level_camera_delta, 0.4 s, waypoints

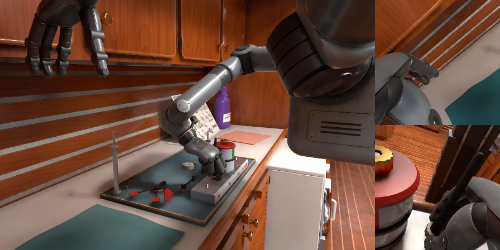R 86 325 818, 23 95 20, 74 -3 -68, 20, tips 17 28 123, 25 65 124, 6 64 124, -13 40 59. L -182 -6 447, 0 100 1, 87 0 -50, 96, tips 17 13 122, 29 -106 123, 6 -107 125, -18 -107 121. Base. Camera 390, 0 20 98, 100 1 0

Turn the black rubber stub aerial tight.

R500500501498583501502t500499500i500502500m500501500r500500500 L500499500 B500500500
